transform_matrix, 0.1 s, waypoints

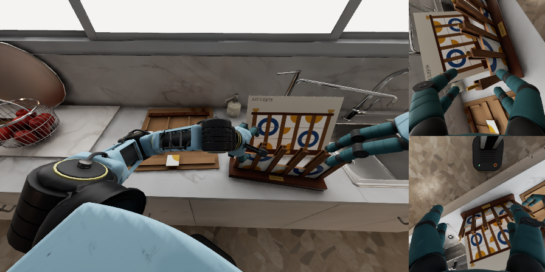R 380 -159 1306, 0 0 -100, 0 100 0, 112, tips 19 -66 131, 19 66 131, -19 66 131, -19 -66 131. L 451 71 1152, 68 -23 -70, -72 -1 -70, 66, tips 18 41 131, 19 -41 131, -19 -41 131, -19 40 131. Base. Head 32 49. Camera 120 40 1532, 56 35 -75, 52 -85 0
right matrix: -1.000 -0.001 -0.002 0.380 -0.001 1.000 0.002 -0.159 0.002 0.002 -1.000 1.306; gripper: 0.112; thumb: 0.019 -0.066 0.131; index: 0.019 0.066 0.131; middle: -0.019 0.066 0.131; ring: -0.019 -0.066 0.131
left matrix: -0.156 -0.717 0.680 0.451 -0.973 -0.006 -0.229 0.071 0.168 -0.698 -0.697 1.152; gripper: 0.066; thumb: 0.018 0.041 0.131; index: 0.019 -0.041 0.131; middle: -0.019 -0.041 0.131; ring: -0.019 0.040 0.131
base: 0.000 0.000 0.000
head: 0.550 0.849

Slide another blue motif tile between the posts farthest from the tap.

right matrix: -1.000 0.000 -0.001 0.380 0.000 1.000 0.000 -0.160 0.001 0.000 -1.000 1.306
left matrix: -0.005 -0.821 0.570 0.469 -0.963 -0.150 -0.225 0.160 0.270 -0.551 -0.790 1.153; index: 0.019 -0.042 0.131; middle: -0.019 -0.042 0.131; ring: -0.019 0.041 0.131
head: 0.542 0.849
